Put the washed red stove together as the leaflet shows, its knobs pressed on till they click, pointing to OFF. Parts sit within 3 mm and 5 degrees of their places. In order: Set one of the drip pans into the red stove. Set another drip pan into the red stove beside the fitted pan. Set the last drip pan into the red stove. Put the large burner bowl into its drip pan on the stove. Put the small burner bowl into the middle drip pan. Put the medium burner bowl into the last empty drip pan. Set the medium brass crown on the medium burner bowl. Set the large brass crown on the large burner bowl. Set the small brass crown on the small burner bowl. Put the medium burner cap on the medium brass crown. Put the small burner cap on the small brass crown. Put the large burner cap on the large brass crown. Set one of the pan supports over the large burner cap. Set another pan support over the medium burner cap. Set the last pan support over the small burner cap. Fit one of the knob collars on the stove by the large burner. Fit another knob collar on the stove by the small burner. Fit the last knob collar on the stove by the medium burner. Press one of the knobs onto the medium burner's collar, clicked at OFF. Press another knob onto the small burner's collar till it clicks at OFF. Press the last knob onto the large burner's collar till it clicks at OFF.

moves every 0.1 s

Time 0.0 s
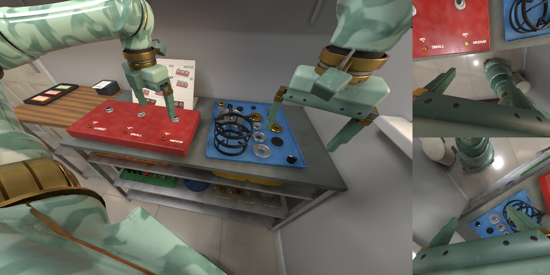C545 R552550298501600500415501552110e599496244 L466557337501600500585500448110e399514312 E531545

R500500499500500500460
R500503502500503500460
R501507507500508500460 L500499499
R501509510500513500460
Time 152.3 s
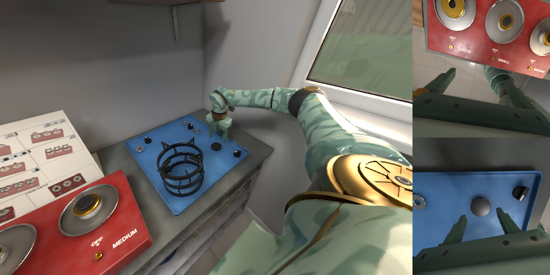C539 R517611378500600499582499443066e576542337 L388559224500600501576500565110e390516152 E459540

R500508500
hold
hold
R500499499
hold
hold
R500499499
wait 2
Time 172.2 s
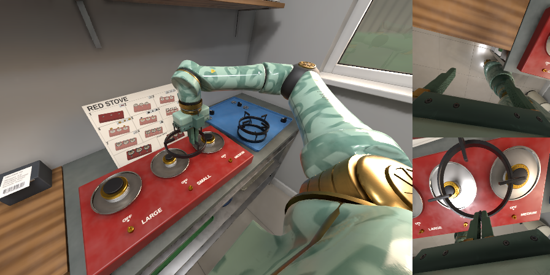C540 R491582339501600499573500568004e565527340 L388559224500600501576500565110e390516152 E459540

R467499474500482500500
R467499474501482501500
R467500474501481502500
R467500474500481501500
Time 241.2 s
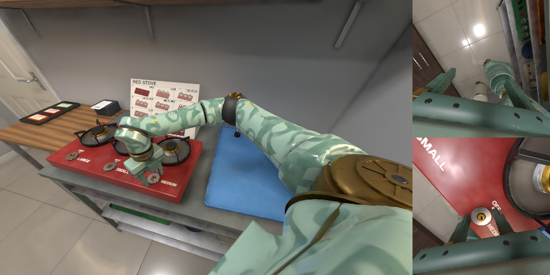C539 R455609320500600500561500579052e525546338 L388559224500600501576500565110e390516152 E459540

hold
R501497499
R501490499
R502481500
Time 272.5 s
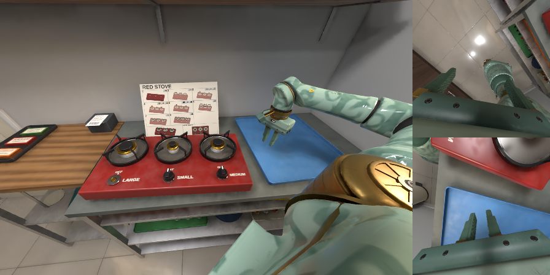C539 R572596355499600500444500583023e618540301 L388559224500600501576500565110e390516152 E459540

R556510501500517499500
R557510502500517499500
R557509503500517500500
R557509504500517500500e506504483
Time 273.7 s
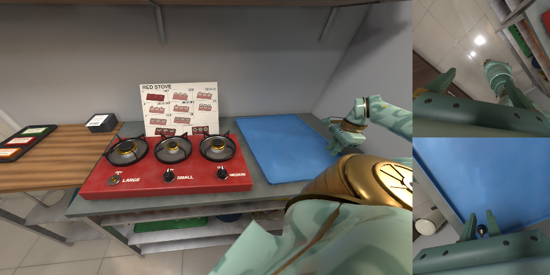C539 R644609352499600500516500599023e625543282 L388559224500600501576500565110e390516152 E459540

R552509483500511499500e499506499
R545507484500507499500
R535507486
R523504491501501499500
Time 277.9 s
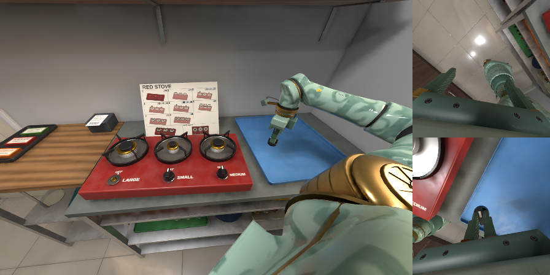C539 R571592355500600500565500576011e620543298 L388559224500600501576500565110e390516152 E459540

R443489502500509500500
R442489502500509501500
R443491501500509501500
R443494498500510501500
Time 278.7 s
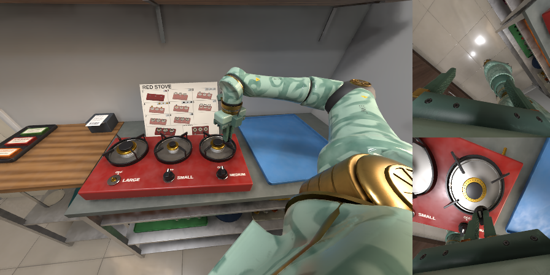C539 R525588352500600500583499556011e593535328 L388559224500600501576500565110e390516152 E459540

R447500480500509501500e457492523
R448500476500510500500
R448500474499510501500
R448499474499509501500
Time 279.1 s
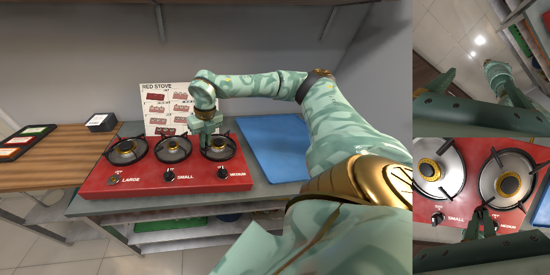C539 R500587341500600500590500543011e575531337 L388558224500600501576500565110e390516152 E459540

R448499474500509501500
R447499475500509501500
R446500477500510501500
R445500479500510500500
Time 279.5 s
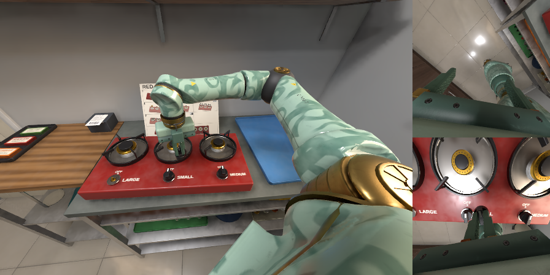C539 R477587331501600500595499530011e552531342 L388558224500600501576500565110e390516152 E459540

R446501481500509501500
R445502481500509501500
R445504482500510501500
R445505482500510501500
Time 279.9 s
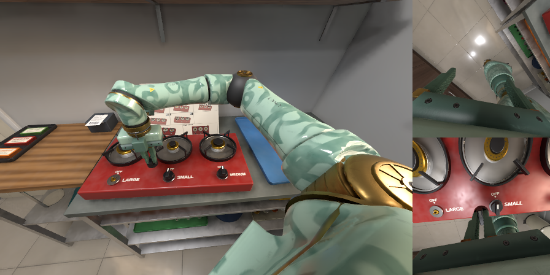C539 R454589323501600500599499516011e528532339 L388558224500600501576500565110e390516152 E459540

R445506482500508501500
R446506482501507501500
R447506482501506501500
R449507483500504501500
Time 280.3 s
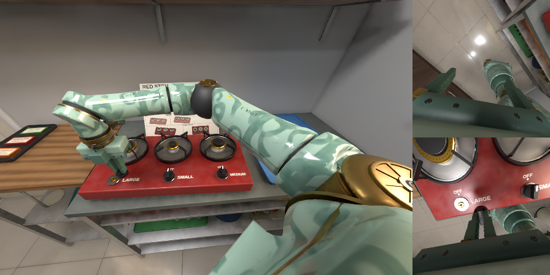C539 R431591314501600500600499506011e505534328 L388558224500600501576500565110e390516152 E459540

R457505486500502501500
R469503491
R482502495
R493501499
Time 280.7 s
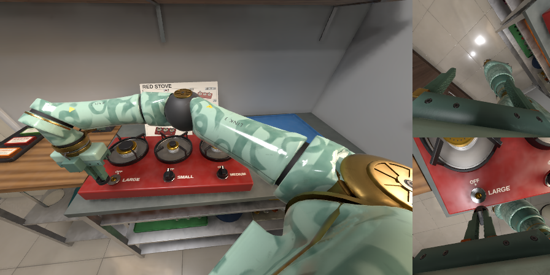C539 R419593310500600500600500505011e492536317 L388558224500600501576500565110e390516152 E459540

hold
hold
hold
R500501509
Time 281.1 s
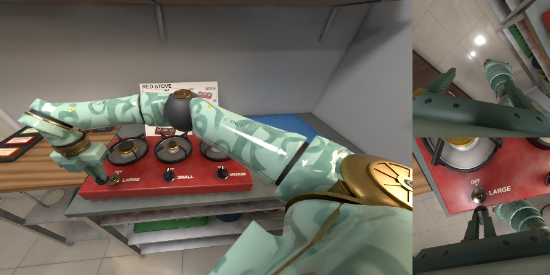C539 R419593311500600500600500505011e492536316 L388558224500600501576500565110e390516152 E459540

R500505518
R500512519
R500518515
R500517508
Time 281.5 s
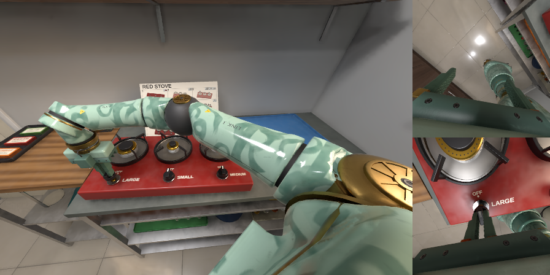C539 R419599318500600500600500505011e492539316 L388558223500600501576500565110e390516152 E459540

R500513503
R500511500
R500511500
R500511500
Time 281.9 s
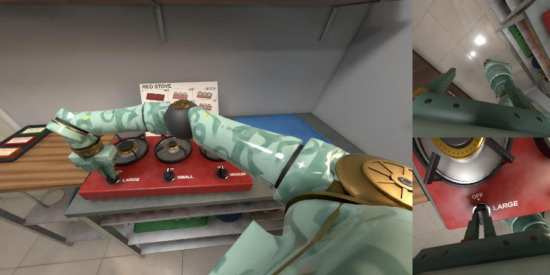C539 R419603318500600500600500505011e491542316 L388558224500600501576500565110e390516152 E459540

R501513500
hold
hold
hold
R500508500
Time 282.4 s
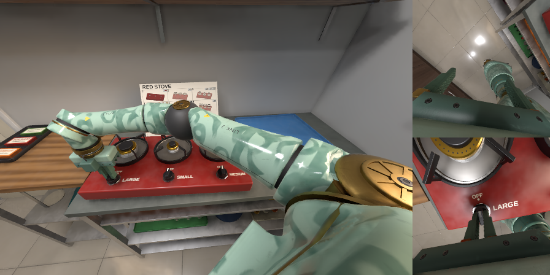C539 R418603319499600500600500505011e491542316 L388558224500600501576500565110e390516153 E459540

R500504500
R500500500
R500497500
hold
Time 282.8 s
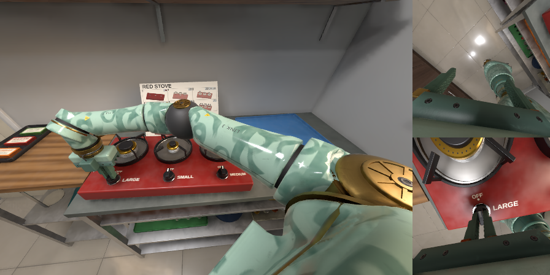C539 R419603318500600500600500505011e491541316 L388558223500600501576500565110e390516152 E459540

hold
R500499500
hold
hold
hold
R500500500
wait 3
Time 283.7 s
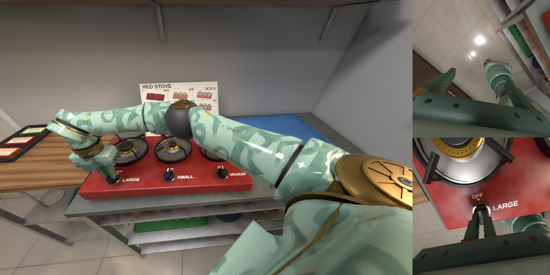C539 R419603318500600500600500505011e491542316 L388558224500600501576500565110e390516152 E459540

R500500500500500500540
R500500500500500500540
R500500500500500500535
hold
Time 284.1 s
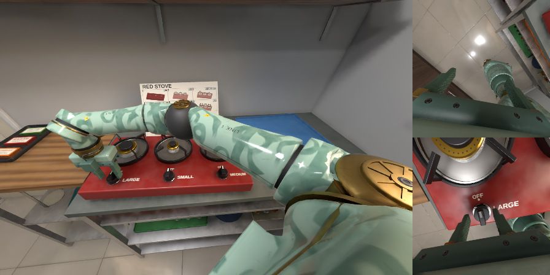C539 R419603318500600500600500505059e491542316 L388558223500600501576500565110e390516152 E459540

hold
hold
R501497500
R501488500
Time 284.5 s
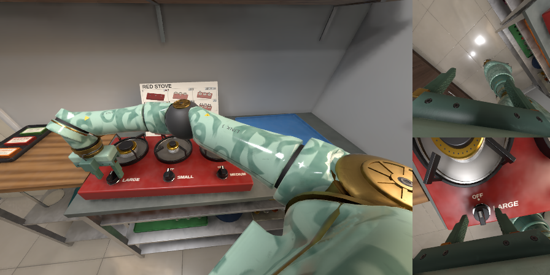C539 R419602318500600500600500505060e491541316 L388558223500600501576500565110e390516152 E459540

R502477499
R507467496500497500500
R515462493500493500500
R527467489500488500500
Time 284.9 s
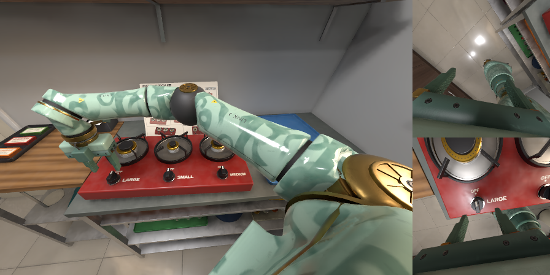C539 R423589316500600501599500512060e495534319 L388558224500600501576500565110e390516152 E459540

R537475485500483500500
R541481483499481500500
R539484484499482499500
R532487487500487499500
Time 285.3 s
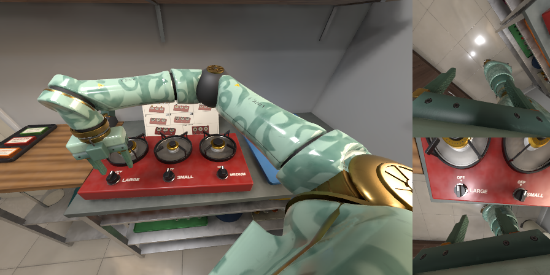C539 R439581310499600501593500537060e508527329 L388558223500600501576500565110e390516152 E459540

R521491491500493499500
R511495495
R504498498
hold
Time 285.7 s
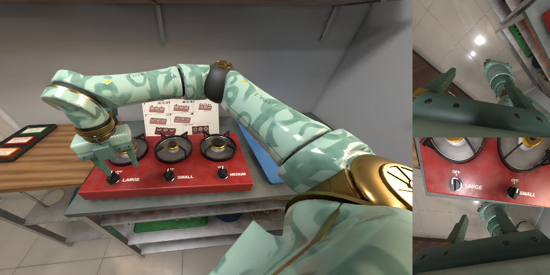C539 R443579308500600501592500540060e512525331 L388558223500600501576500565110e390516152 E459540

hold
hold
hold
hold
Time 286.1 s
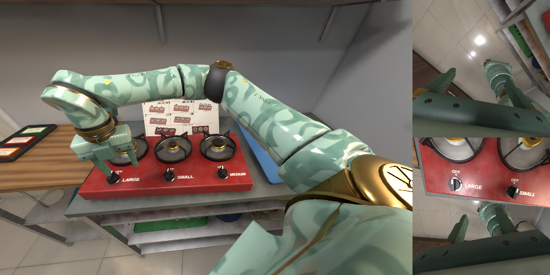C539 R443579308500600500592500540060e512525331 L388558224500600501576500565110e390516152 E459540

hold
hold
hold
hold
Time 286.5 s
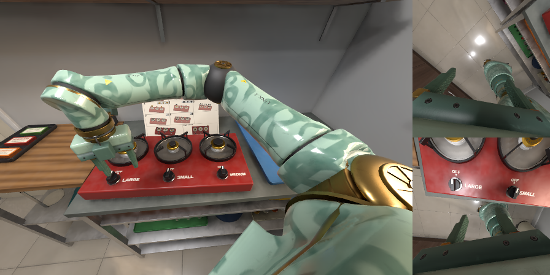C539 R443579308500600500592500540060e512525331 L388558224500600501576500565110e390516152 E459540

done
